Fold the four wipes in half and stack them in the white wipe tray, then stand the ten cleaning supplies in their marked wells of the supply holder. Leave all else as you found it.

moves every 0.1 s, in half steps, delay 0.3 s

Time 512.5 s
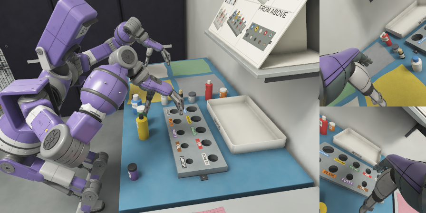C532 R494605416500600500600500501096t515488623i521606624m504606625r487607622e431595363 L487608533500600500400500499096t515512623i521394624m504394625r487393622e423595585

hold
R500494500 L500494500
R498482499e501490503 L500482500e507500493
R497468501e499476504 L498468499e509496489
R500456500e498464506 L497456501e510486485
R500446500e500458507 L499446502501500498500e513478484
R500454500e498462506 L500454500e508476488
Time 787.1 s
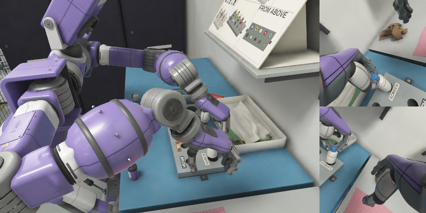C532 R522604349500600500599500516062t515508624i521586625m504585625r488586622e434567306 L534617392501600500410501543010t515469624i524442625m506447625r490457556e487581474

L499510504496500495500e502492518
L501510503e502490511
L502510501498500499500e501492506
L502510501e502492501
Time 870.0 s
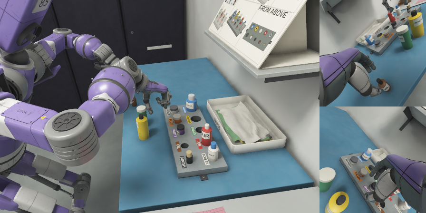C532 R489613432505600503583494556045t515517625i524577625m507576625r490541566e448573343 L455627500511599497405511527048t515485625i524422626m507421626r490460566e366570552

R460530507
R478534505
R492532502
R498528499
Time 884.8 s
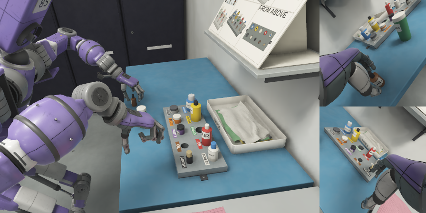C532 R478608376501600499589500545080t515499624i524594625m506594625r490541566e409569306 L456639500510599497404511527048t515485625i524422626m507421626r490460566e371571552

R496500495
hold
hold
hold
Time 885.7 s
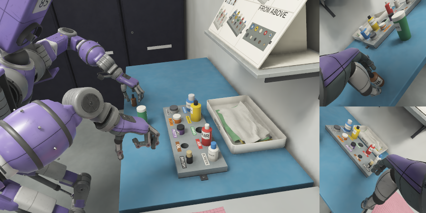C532 R475608371500600499589500545080t515499624i524594625m506594625r490541566e404569304 L456639500510599497404511527043t515482625i524424626m507424626r490460566e371571552

Lt500495500i500506500m500506500
Lt500495500i500506500m500506500
Lt500494500i500506500m500506500
Lt500494500i500506500m500506500
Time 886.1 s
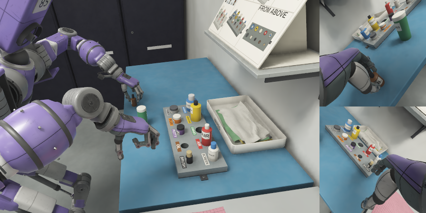C532 R475608371500600499590500545080t515499624i524594625m506594625r490541566e404569304 L456639500510599497404510527029t515476625i524431626m507432626r490460566e371571552

Lt500499499i500501499m500506499
Lt501494499i499503499m499502499
Lt501489497i499505498m499504498r500499498
Lt501485496i499506498r500500497
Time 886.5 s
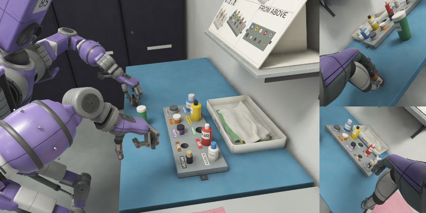C532 R475608371500600499590500545080t515499624i524594625m506594625r490541566e404569304 L456639500510599497404510527022t515473625i524436626m507437626r490460566e371571552

Lt501489497i499506499m500504498
Lr500500497
Lr500500497
Lt501489497i499507498
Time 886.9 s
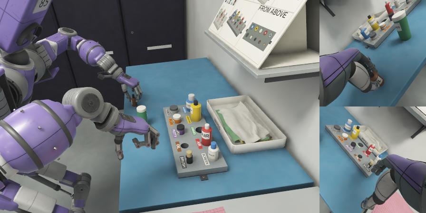C532 R475608371500600499589500545080t515499624i524594625m506594625r490541566e404569304 L456639500510599497404510527020t515472625i524436625m506438626r490460563e371571552

Lr500500497
Lm500505498
L500496500t501488497r500499497
L500494500
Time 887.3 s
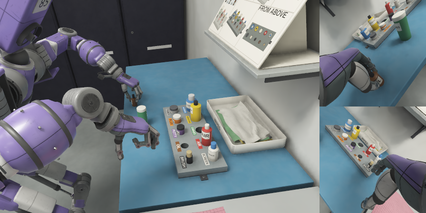C532 R475608371500600499589500545080t515499624i524594625m506594625r490541566e404569304 L456639500510599497404510527020t515472625i524436626m506438625r490460560e371571552

L500488500t501487497
L500482500r500499499
L500478500i499507498
L501476498r500499499
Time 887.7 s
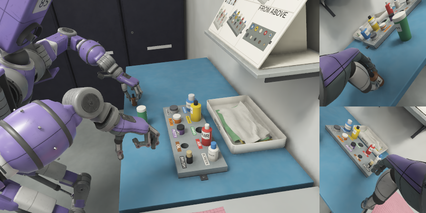C532 R475608371500600499589500545080t515499624i524594625m506594625r490541566e404569304 L456639500510599497404510527020t514472624i524436626m506438625r490459557e371570552

L507474497500502500500
L515472496t502486497m500506498r500499499
L529472493t502486496
L541470489500502500500i499508498
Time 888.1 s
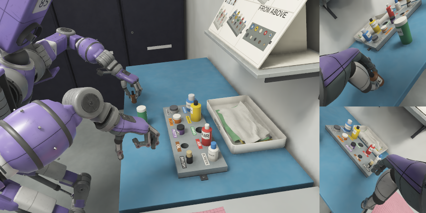C532 R475608371500600499590500545080t515499624i524594625m506594625r490541566e404569304 L456634500510599497404510527020t514472625i524436626m506438625r490458556e370570552

L555468482
L564470475498504499500
L566474472
L561480469500504500500
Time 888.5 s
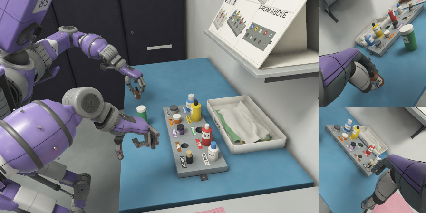C532 R475608371500600499590500545080t515499624i524594625m506594625r490541566e404569304 L461628498510599497405510528020t515472625i524436626m507438626r490457555e375568552

L554484466500504500500
L550486461
L549486455501504498500
L546488452501504498500
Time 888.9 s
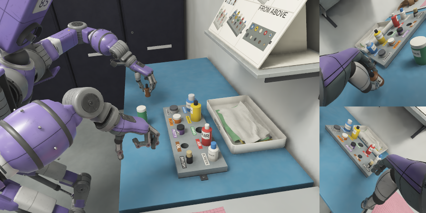C532 R475608371500600499590500545080t515499624i524594625m506594625r490541566e404569304 L476623492509599496405510531020t515472624i525436626m507438626r490457555e390563549

L545490446498504499500e558482467
L541492441
L538492439500504500500
L535494439
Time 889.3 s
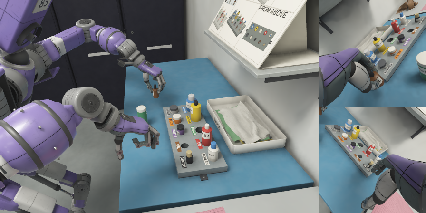C532 R475608371500600499590500545080t515499624i524594625m506594625r490541566e404569304 L487620482509599496406510533020t515472624i525436626m507438626r490457555e403561543

L531496439501504498500
L525498440501504498500
L522498438500504500500e543494457
L520500437498504499500e541494455
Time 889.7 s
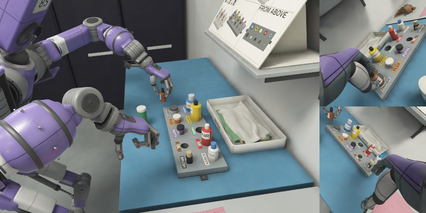C532 R475608371500600499590500545080t515499624i524594625m506594625r490541566e404569304 L494619470509599495407510535020t515472624i525436626m507438626r490457555e415558535

R500500500 L517500434498504499500e540498454
L516500436500504500500e536500457
L515502433500504500500e535498451
L516502432501504498500
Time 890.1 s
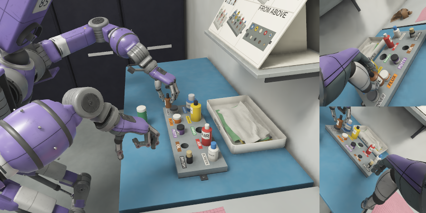C532 R475608371500600499590500545080t515499624i524594625m506594625r490541566e404569304 L499618455509599495408510539020t515472624i525436626m507438626r490457555e425557526

L514502432501504498500
L515500433498504499500
L516504436
L517504434500502500500e527502441
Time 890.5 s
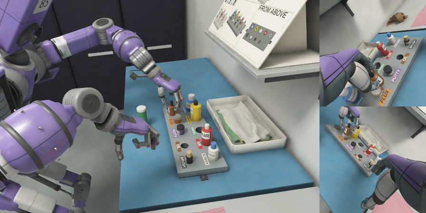C532 R475608371500600499590500545080t515499624i524594625m506594625r490541566e404569304 L503619441509599495410510541020t515472624i525436626m507438626r490457555e432557515

L518506433501504498500e526506438
Re500496500 L519510431e525512437
L518516437e519516443
L517514449498502499500t503486496i498509497e514512449
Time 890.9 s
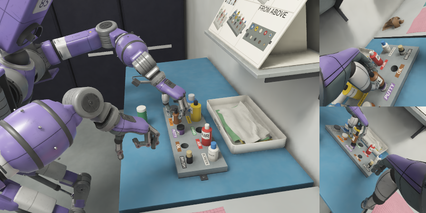C532 R475608371500600499590500545080t515499624i524594625m506594625r490541566e404569304 L506620427509599495410510543020t515472624i525436626m507438626r490457555e439559504

L510522463e512518460
L510516471e507510468
L506522480e505514477
L503524488
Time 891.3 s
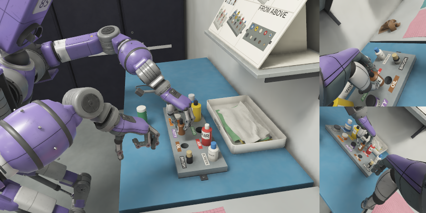C532 R475608371500600499590500545080t515499624i524594625m506594625r490541566e404569304 L510623415509599494411510545020t515472624i524436626m507438626r490457555e443561491

L502526494
L503518495
L502514497
L501508498
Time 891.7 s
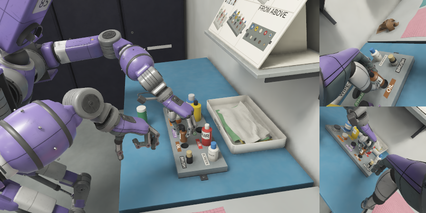C532 R475608371500600499590500545080t515499624i524594625m506594625r490541566e404569304 L511627411509599494411510545020t515472625i524436626m507439625r490457555e444564486

hold
hold
hold
L502502501
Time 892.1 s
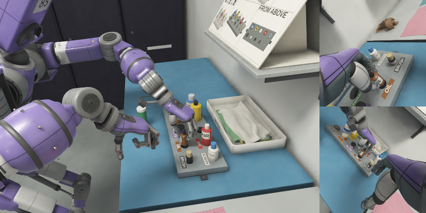C532 R475608371500600499590500545080t515499624i524594625m506594625r490541566e404569304 L511630410509599494411511545020t515472625i524436626m507439625r490457555e444567485

L501506503501498503500
L501510503
L500512500
L500512500
L500512500
L500512500t501486497i498508498
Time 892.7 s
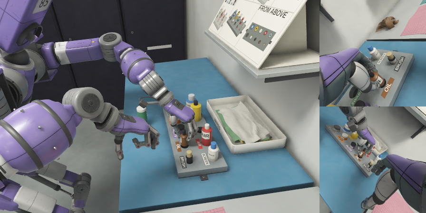C532 R475608371500600499590500545080t515499624i524594625m506594625r490541566e404569304 L512631411508600495411510544020t515472625i524436626m507439625r490457555e444567485

L500512500
L500510500
L500512500
L500512500
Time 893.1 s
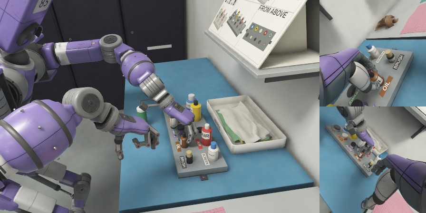C532 R475608371500600499590500545080t515499624i524594625m506594625r490541566e404569304 L511634411508600494411510544020t515472625i524436626m507439625r490457555e445569484

L500512500
L500510500
L500510500
L500510500
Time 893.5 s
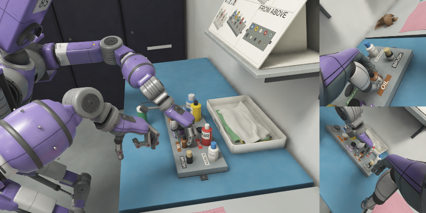C532 R475608371500600499590500545080t515499624i524594625m506594625r490541566e404569304 L512637411508600494411509544020t515472625i524436626m507439626r490457555e445571484

L500500500
hold
hold
hold
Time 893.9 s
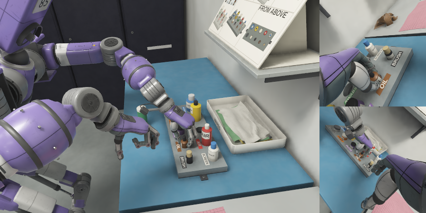C532 R475608371500600499589500545080t515499624i524594625m506594625r490541566e404569304 L512638411508600494411510544020t515472625i524436626m507439626r490457555e445572484

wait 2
Lt500489497i499506498m500504498
Lt500496499i500502499m500501499
Lt500501500i500499500m500499500
Lt500501500i500499500m500499500
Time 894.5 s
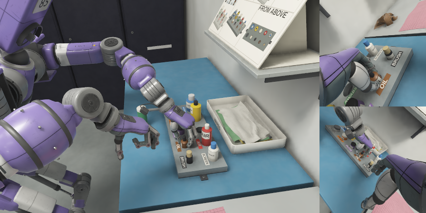C532 R475608371500600499590500545080t515499624i524594625m506594625r490541566e404569304 L512638411508600494411510544020t515472625i524436626m507439626r490457555e445572484

Lt500502500i500498500m500498500
Lt500503500i500498500m500498500
Lt500506500i500495500m500493500r500501502
Lt500509500i500493500m500490500r500501505
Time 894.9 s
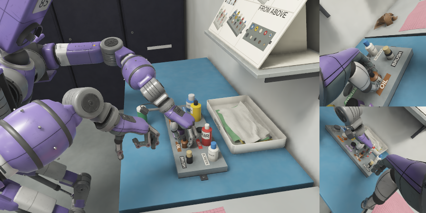C532 R475608371500600499590500545080t515499624i524594625m506594625r490541566e404569304 L512638411508600494411510544023t515473625i524434626m507437626r490457555e445572484

Lt500509500m500492500r500503506
Lt500507499r500502507
Lr500501505
Lr500500504
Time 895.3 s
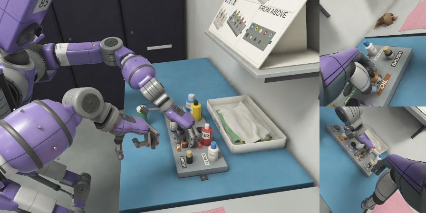C532 R475608371500600499590500545080t515499624i524594625m506594625r490541566e404569304 L512638411508600494411510544036t515479625i524428626m507429626r490458559e445572484

Lt501500500
Lt501498501
hold
Lt501497501
Lt500497500
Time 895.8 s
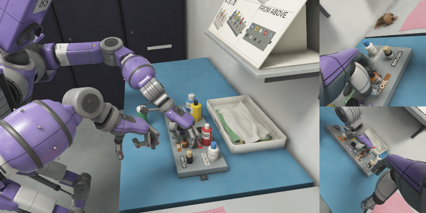C532 R475608371500600499590500545080t515499624i524594625m506594625r490541566e404569304 L512638411508600495411509544042t515484624i524426626m507426626r490460566e445572484

Lt500501500i500497500m500497500
L500498500t500508500i500491500m500491500
L500494500t500513499i500489499m500489499
L500484500
L500476500t500504500i500496500m500496500
L500468500
L500464500t500498500
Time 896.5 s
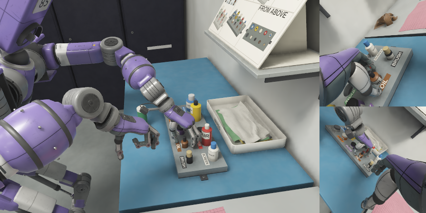C532 R475608371500600499590500545080t515499624i524594625m506594625r490541566e404569304 L511637411508600495411509544055t515488625i524419626m507419626r490460566e445571484

L495458504
L489452509t500499500
L475452519e493458529
L465456527503502499500e489456538
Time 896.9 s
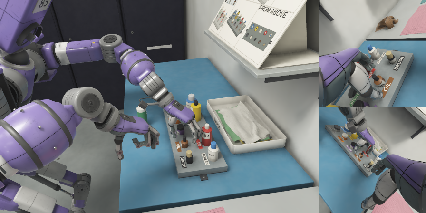C532 R475608371500600499590500545080t515499624i524594625m506594625r490541566e404569304 L511632410508600494411510544063t515493625i524415626m507415625r490460566e444568485

L461466534
L461480537502500504500
L462482539
L461484541
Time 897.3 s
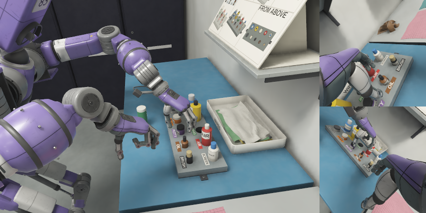C532 R475608371500600499589500545080t515499624i524594625m506594625r490541566e404568304 L508622413508600495411510544062t515492624i524415626m507415626r490460566e443560491

L460488546502498501500
L461490548502498504500
L460490550502498504500e472482549
L460490550501498503500
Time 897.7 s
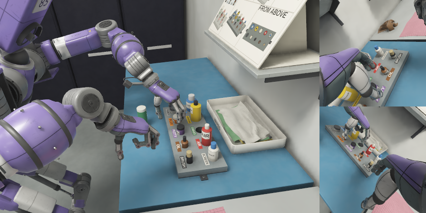C532 R475608371500600499589500545080t515499624i524594625m506594625r490541566e404568304 L498617423507600496411508545062t515492625i524415626m507415626r490460566e439557502

L459494552501498503500
L459496552501498503500
L458498549501498503500
L457500546
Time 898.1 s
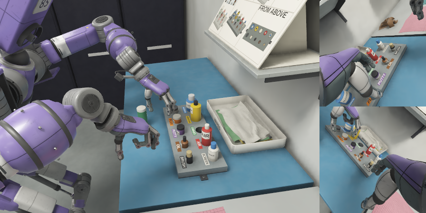C532 R475608371500600500589500545080t515499624i524594625m506594625r490541566e404569304 L490615433506600497410507543062t515492625i524415626m507415626r490460566e433554513

L454508548502498501500e460496546
L451516549502496501500
L457522543
L465528534
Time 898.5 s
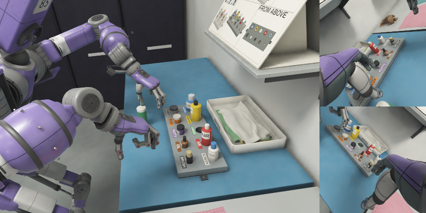C532 R475608371500600500589500545080t515499624i524594625m506594625r490541566e404569304 L480614444505600497410506542062t515492625i524415626m507415626r490460566e425554524

L481528518
L491530506
L499528502
L500526500
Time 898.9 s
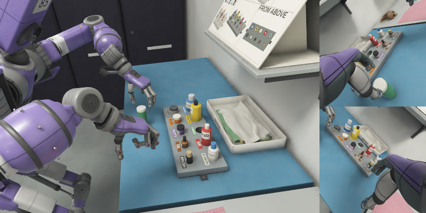C532 R475608371500600499589500545080t515499624i524594625m506594625r490541566e404569304 L472618452505600498409506540062t515492625i524415626m507415626r490460566e417556532

L500520500
L500514500
hold
hold
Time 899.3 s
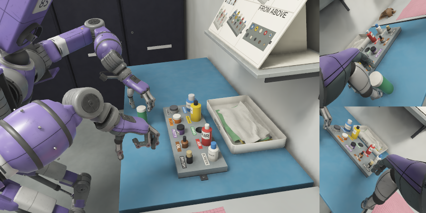C532 R475608371500600499590500545080t515499624i524594625m506594625r490541566e404569304 L470624454505600498409505541062t515492625i524415626m507415626r490460566e417560533

hold
L503500499500498500500t500495500i500504500m499505500
hold
Li500504500m500505500
Lt500496500i500505500m500505500
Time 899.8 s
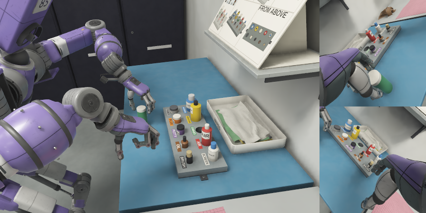C532 R475608371500600499589500545080t515499624i524594625m506594625r490541566e404569304 L470626454505600498409505540062t515492625i524415626m507415626r490460566e417561533

Lt500496500i500505500m500505500
Lt500496500i500505500m500505500
Lt500496500i500506500m500505500
Lt500496500i500506500m500505500
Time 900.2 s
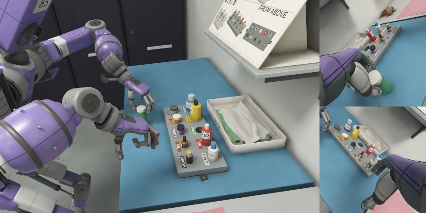C532 R475608371500600499589500545080t515499624i524594625m506594625r490541566e404569304 L471626454505600498408505540050t515486625i524421626m506422626r490460566e418561533

Lt500496500i500506500m500506500
Lt500495500i500506500m500506500
Lt500499500i500507500m500506500
Lt500497499i500502499m500501499
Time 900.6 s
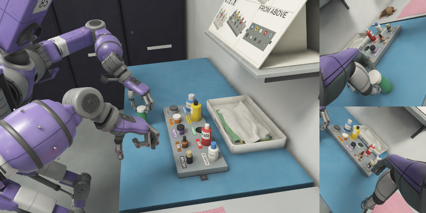C532 R475608371500600499589500545080t515499624i524594625m506594625r490541566e404569304 L471626454505600498408505540039t515481625i524428626m506428626r490460566e418561533

Lt500492499i499503499m500502499r500500499
Lt501485497i499504498m500503498r500500497
Lt501485497i499506498m500505498
Lt501485497i499508498m500507498r500500497
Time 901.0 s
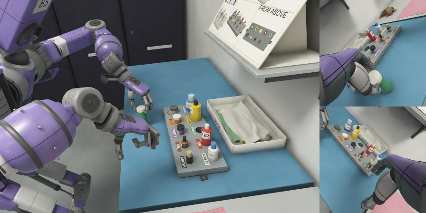C532 R475608371500600499590500545080t515499624i524594625m506594625r490541566e404569304 L471626454505600498408505540036t515482625i524431626m506432626r490460566e418561533

Lt501487498r500500497
hold
Lr500500497
L500496500
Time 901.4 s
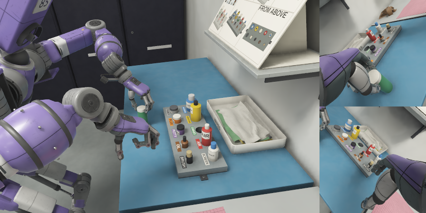C532 R475608371500600499590500545080t515499624i524594625m506594625r490541566e404569304 L471626454505600498408505540033t515479624i524430625m506431625r490460562e418561533

L500494500t501485497r500499497
L500488500
L500484500
L500478500r500499499
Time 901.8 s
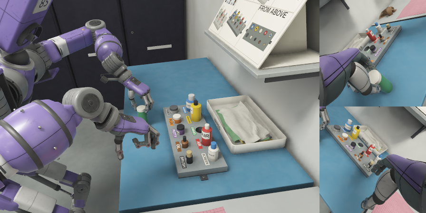C532 R475608371500600499590500545080t515499624i524594625m506594625r490541566e404569304 L471626454505600498408505540033t515480625i524431625m506432625r490460559e418561533

L500472500e497480498
L504470498e498474496
L509468494t502486497r500499499
L519464486
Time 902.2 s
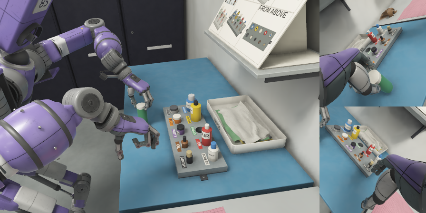C532 R475608371500600499590500545080t515499624i524594625m506594625r490541566e404569304 L471623454505600498408505540033t515480624i524431625m506432625r490459557e417559533

L530460479500498500500
L541466474
L548470472501498498500
L548478472
